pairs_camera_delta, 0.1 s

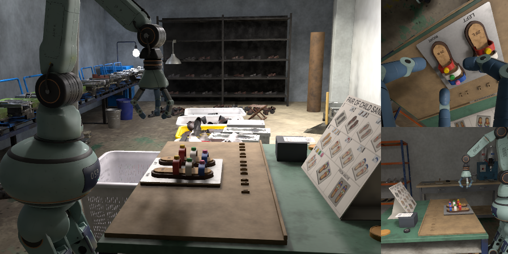R -116 -37 1250, 2 98 21, 91 -10 40, 59, tips 0 -38 139, 33 19 139, -33 19 139. Base. Camera 1299, -1 -98 -21

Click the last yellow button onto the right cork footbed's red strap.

done
